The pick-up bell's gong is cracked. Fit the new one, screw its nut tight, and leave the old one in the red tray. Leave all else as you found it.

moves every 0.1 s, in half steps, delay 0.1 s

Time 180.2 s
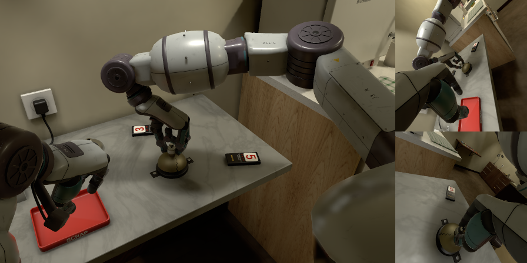C536 R486640427499600499597500475009t523538653i524577654m509556578e566566420 L448611354476595521450506414019t521469653i522415655m509446593e420638247

hold
R502498499502504499500t499512497i501490497
R503498501503508498500t500502500i500498500
R503498501503518498500t500499500i500501500
R501500502502532499500
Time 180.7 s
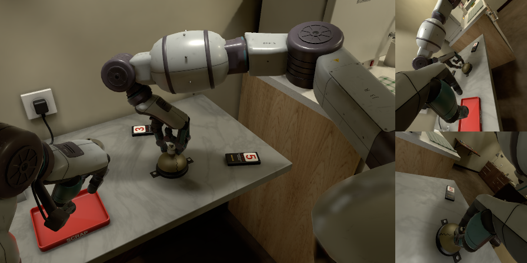C536 R486640427500600499596500472010t523537653i523578654m509556578e566566420 L448611354476595521450506414019t521469653i522415655m509446593e420638247

R501500502502560499500t500500499i500501500
R501500502500588500500t501500500i500501500
R499500503500604500500t501498500i500503500
R502500503500608500500t501498500
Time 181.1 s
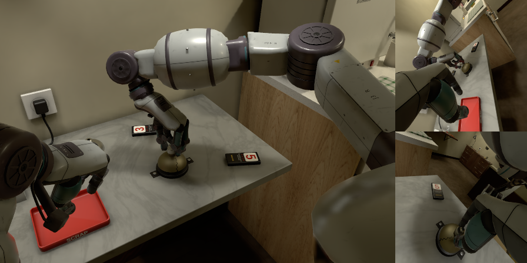C536 R486640427500600500578500437013t523534653i523579655m509556578e568568421 L448610354476595521450506414019t521469653i522415655m509446593e420638247

R502500503498608501500
R501498502499608503500t499498500m500499505
R501500502499606503500i499502500m500500507
R501500502499606503500t498499500m500500507
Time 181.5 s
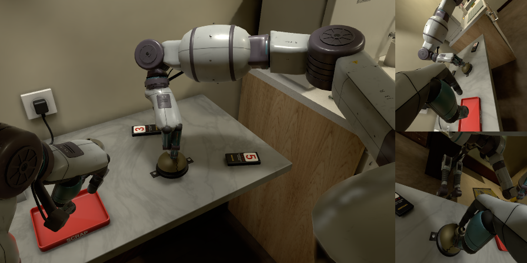C536 R486640427501600501512501401016t523533653i523582654m509556579e582569423 L448610354476595521450506414019t521469653i522415655m509446593e420638247

R501498502499608503500m500501505
R503498501498606504500m500500503e617502496
R503498501498600504500m500500503
R503500501499594503500m500500503
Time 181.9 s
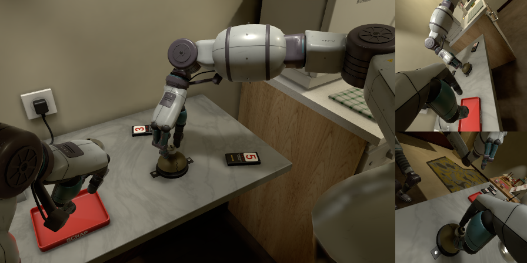C536 R486640427502600500440501420018t522532653i523584655m509556587e603568424 L448610354476595521450506414019t521469653i522415655m509446593e420638247

R500500500500584504500
R500500500502574503500m500500502
R502500499501568502500m500500502e545478486
R502500499501566502500
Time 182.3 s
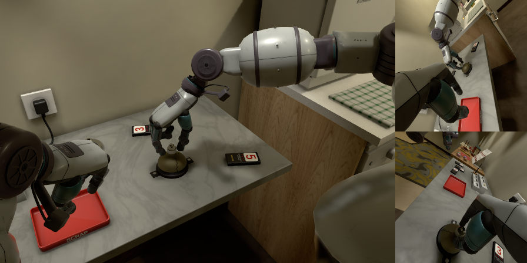C536 R486640428501600500405501469018t522532653i523584655m509556590e618564421 L448610354476595521450506414019t521469653i522415655m509446593e420637247

R502500499501564502500m500499502
R500498500502560503500
R500500500503558501500e502472492
R502500499502560499500e496488498
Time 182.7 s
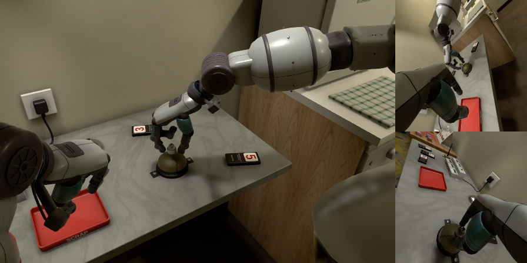C536 R486640428500600499401500515017t522532653i523584655m509555592e622558418 L448610354476595521450506414019t521469653i522415655m509446593e420638247

R501500502502564499500
R501500502503566501500
R500500500503572501500e462480503
R501500497502582499500
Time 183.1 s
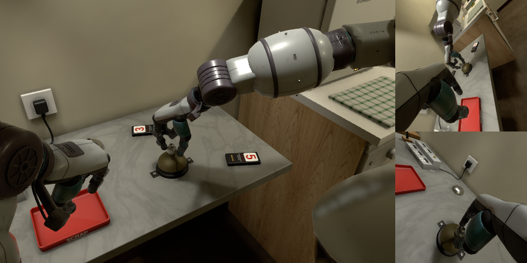C536 R486640428500600499417501556017t522532653i523584655m509554593e620555418 L448610354476595521450506414019t521469653i522415655m509446593e420638247

R500500500502590499500
R500500500503596498500
R500498500503602498500
R499498498502606496500e375470492
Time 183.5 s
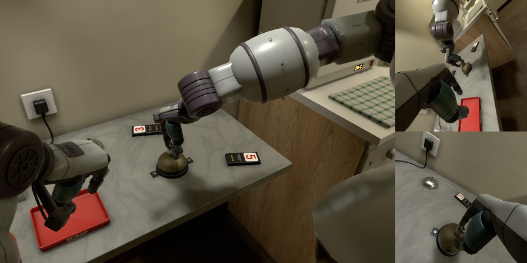C536 R487640428499600499466501594017t522532653i523584655m509554593e606548418 L448610354476595521450506414019t521469653i522415655m509446593e420637247

R499500498501608497500
R499502498501608497500
R501500497500606496500
R500498496500606496500
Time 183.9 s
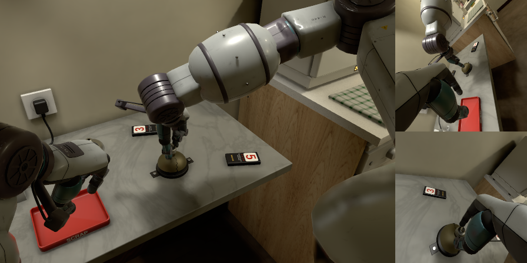C536 R487640428498600499541501591017t522532653i523584655m509554593e583544417 L448610354476595521450506414019t521469653i522415655m509446593e420638247

R498498497500594496500e426514491
R499500498500556496500
hold
R502500499
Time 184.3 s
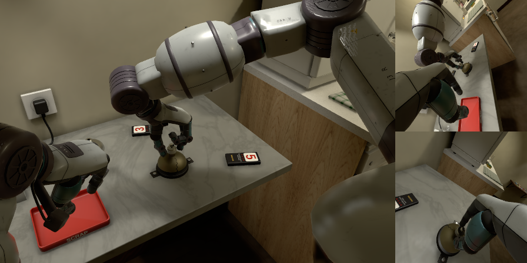C536 R486640427499600500586501551017t522532653i523584655m509554593e569545415 L448611354476595521450506414019t521469653i522415655m509446593e420638247

hold
hold
Rt500501500
R498500501500498500500t500504500i501497500
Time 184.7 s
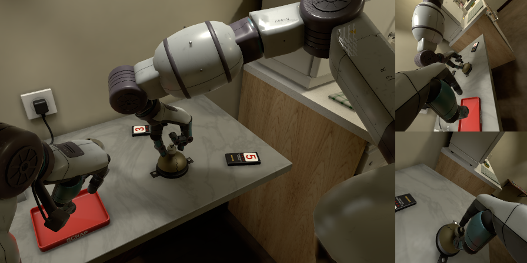C536 R487640427500600500587500550017t522532653i523584655m509554593e568546415 L448610354476595521450506414019t521469653i522415655m509446593e420638247

Rt500505500i501496500
R500500500500496500500i500496500
R500500500500496500500t500499500i500496500
R500500500500492500500i500496500
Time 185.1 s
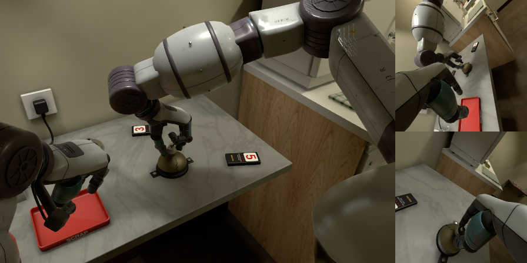C536 R487640427500600500586500551012t522535653i523581655m509554593e568545415 L448610354476595521450506414019t521469653i522415655m509446593e420638247

R500500500500474500500i500499500
R500500500500452500500t500506499i500496499m500500499
R501500502501424502500t500511498i501491498m500500496e556492507
R501500502501402502500t501515496i502487496
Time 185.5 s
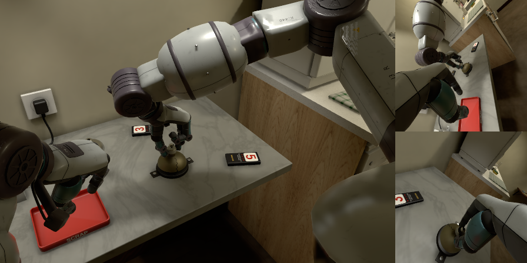C536 R486640427500600500575500566012t522535653i523579655m509554592e571544415 L448611354476595521450506414019t521469653i522415655m509446593e420638247

R501500502501390502500m500500496
R501498502501388502500t501514496i502487496m500500496e617514515
R501500502501388502500t501513497m500500496
R501500502501388502500m500500496
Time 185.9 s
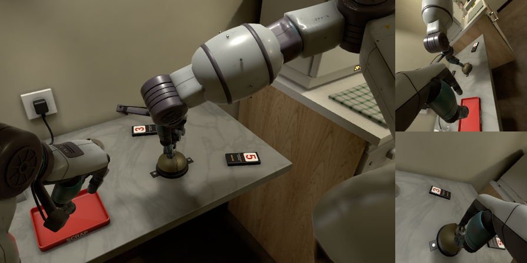C536 R486640427501600500510500599008t522537653i523578654m509555587e590544417 L448610354476595521450506414019t521469653i522415655m509446593e420638247

R500498500499390503500m500500496
R500500500499392503500e601514492
R499498503499408503500m500500496e573500488
R498498501499424503500
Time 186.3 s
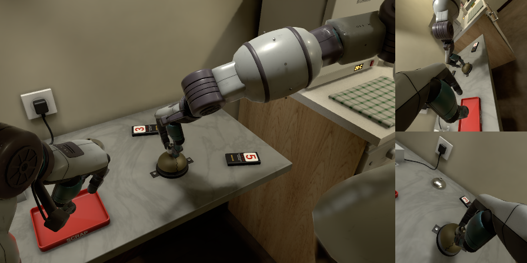C536 R486640427501600501436500577008t522538653i523578654m509555582e612549418 L448610354476595521450506414019t521469653i522415655m509446593e420638247

R498500501497434502500
R499500503497436502500m500501498
R498500501498440501500e512506500
R498498501498444501500
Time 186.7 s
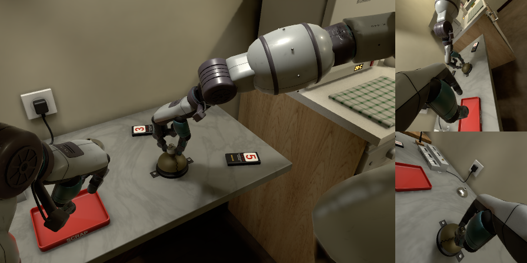C536 R486640427501600500407500536009t521537653i523578654m509555579e620551417 L448610354476595521450506414019t521469653i522415655m509446593e420638247

R498498501498444501500
R498500501498442501500
R500500500498440501500
R499498498499438498500
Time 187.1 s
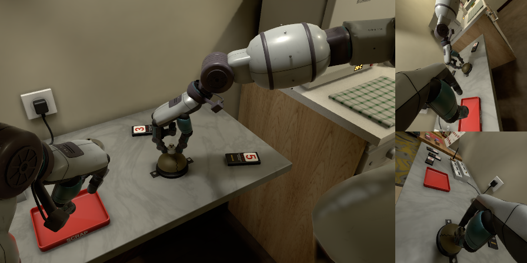C536 R486640428500600501400500496009t522537653i524577654m509556578e621556418 L448610354476595521450506414019t521469653i522415655m509446593e420638247

R497500499499434498500
R499500498499426498500
R499498498497416499500
R499500498499406498500
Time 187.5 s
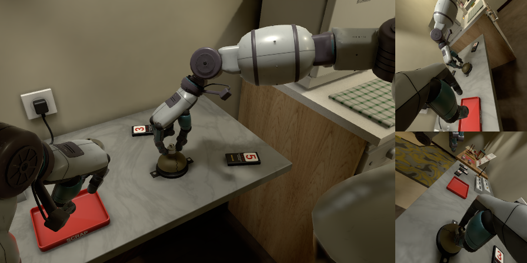C536 R486640428500600501413500450009t522537653i523577654m509556578e614563421 L448610354476595521450506414019t521469653i522415655m509446593e420638247

R499500498499396498500
R498500497501390497500
R498500497500388496500
R501500497501386494500
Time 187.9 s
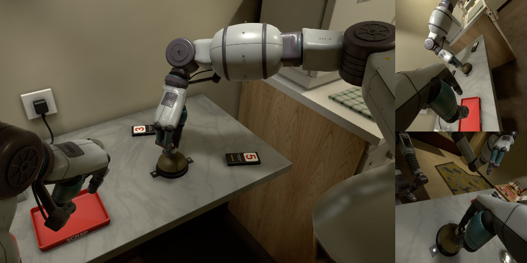C536 R486640427498600500467500405009t522537653i524577654m509556578e595566424 L448610354476595521450506414019t521469653i522415655m509446593e420638247

R501500497501386494500
R501498497502386496500
R502500499502386496500
R502500499504388495500
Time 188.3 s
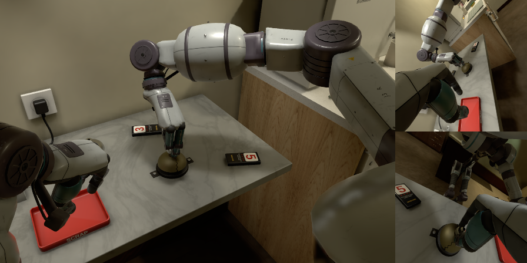C536 R486640427498600499546500411009t522537653i524577654m509556578e574566422 L448611354476595521450506414019t521469653i522415655m509446593e420638247

R502498499504388495500e455490488
R500498500504408495500
R500500500502448496500
R500500500503484498500
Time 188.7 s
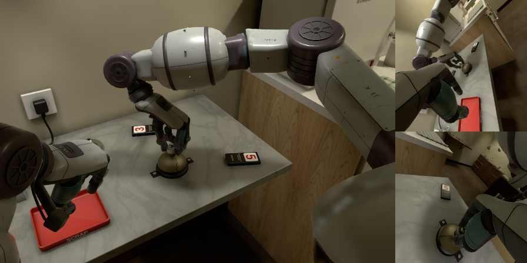C536 R486640427499600499594500467009t522537653i523577654m509556578e566564420 L448611354476595521450506414019t521469653i522415655m509446593e420638247

hold
hold
R500498500502502499500t500508498i501493498
R500500500502506499500t500501500i500499500
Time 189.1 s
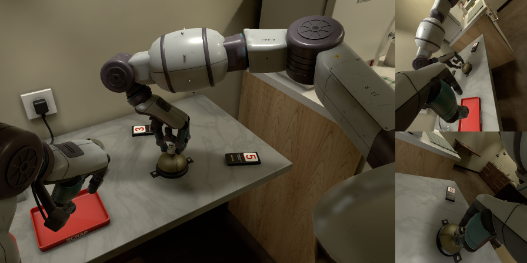C536 R486640427500600500597500474009t522537653i523577654m509556578e565563419 L448610354476595521450506414019t521469653i522415655m509446593e420638247

R500500500500516500500t500499500i500501500
R500500500500532500500
R500500500500562500500t500499500i500501500
R500500500498588501500
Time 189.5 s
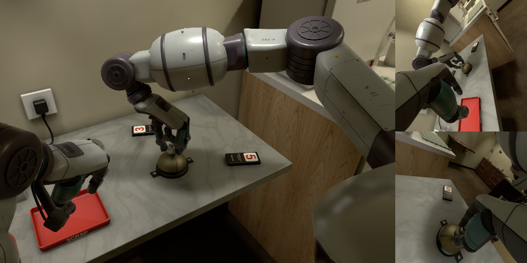C536 R486639427500600500593500462012t522535653i523579655m509556578e565564419 L448610354476595521450506414019t521469653i522415655m509446593e420638247

R501500502498602501500t501496500i500503500
R501500502498606501500
R501500502498608501500m500500501
R500498500499608503500t499499500i499502500m500499506
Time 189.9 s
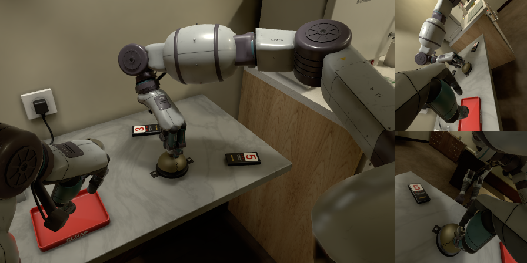C536 R486640427501600501548500412016t522532653i523582655m509556578e572566421 L448611354476595521450506414019t521469653i522415655m509446593e420638247

R501498502499608503500m500499507
R501498502498606504500m500500507
R501498502498606504500i500501500m500500503
R501500502498606504500m500500503
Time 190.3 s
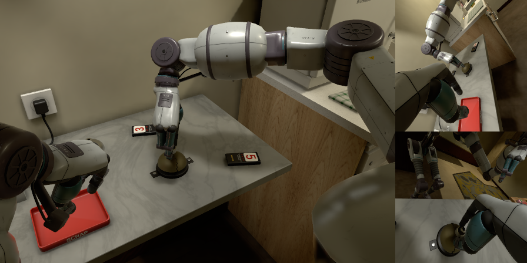C536 R486640427502600501474501404018t522531653i523584655m509555585e592566424 L448610354476595521450506414019t521469653i522415655m509446593e420638247

R503500501500600504500m500500503e610498491
R503498501500594504500
R500498500500584504500m499500503
R500498500500574504500m499500503
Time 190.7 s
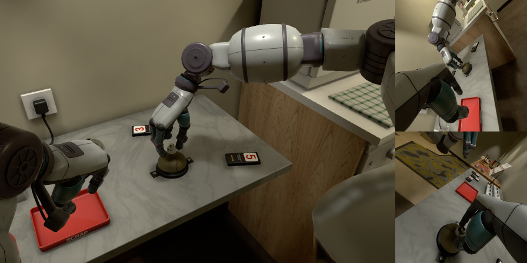C536 R486640428502600500416502445018t522531653i523585655m509555589e612564422 L448610354476595521450506414019t521469653i522415655m509446593e420638247

R502500499499566503500
R502500499501562502500m500500502
R502500499501560502500m500500502
R500498500501558502500
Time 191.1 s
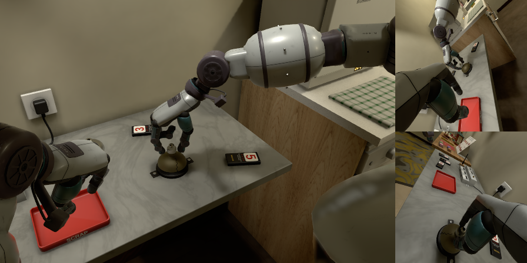C536 R486640428501600499400501492018t521531653i523585655m508555592e620557419 L448610354476595521450506414019t521469653i522415655m509446593e420638247

R500498500503556501500e496454486
R500500500503556501500e493474493
R502502499502558499500e498508504
R500500500503562501500e496532512
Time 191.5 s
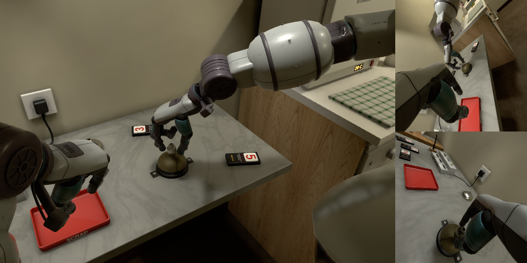C536 R486640428500600499405500532018t521531653i523585655m508554593e620549416 L448610354476595521450506414019t521469653i522415655m509446593e420638247

R501500502503566501500e487546517
R501500502500578500500e467538518
R503500501500590500500
R501500497502600499500e407474506
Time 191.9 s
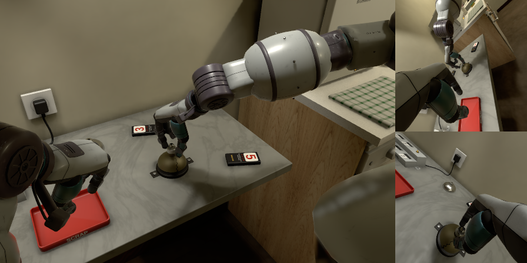C536 R486640428499600499432500573018t521531653i523585655m508554593e617556419 L448610354476595521450506414019t521469653i522415655m509446593e420638247

R498500497503604498500
R499500498501606497500
R499500498501606497500
R501502497500606496500e382488491
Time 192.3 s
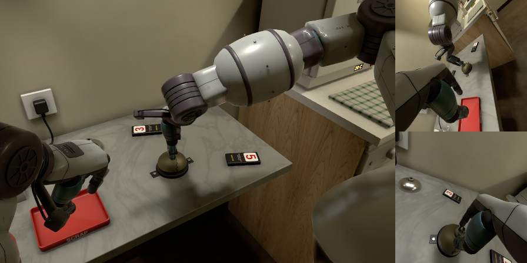C536 R486639428498600499498501600018t521531653i523585655m508554593e597550419 L448610354476595521450506414019t521469653i522415655m509446593e420638247

R501500497500606496500e386490486
R501500497500608496500
R500500496500602496500
R500502496498568497500
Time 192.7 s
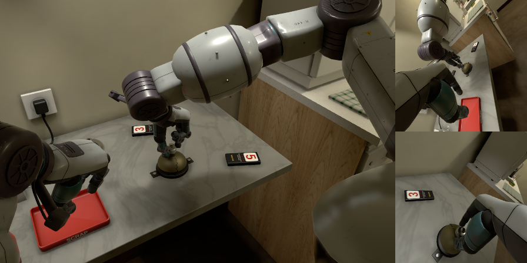C536 R487639428498600501568501573018t521531653i523585655m508554593e576548417 L448610354476595521450506414019t521469653i522415655m509446593e420637247

R499500498498528497500
hold
hold
hold
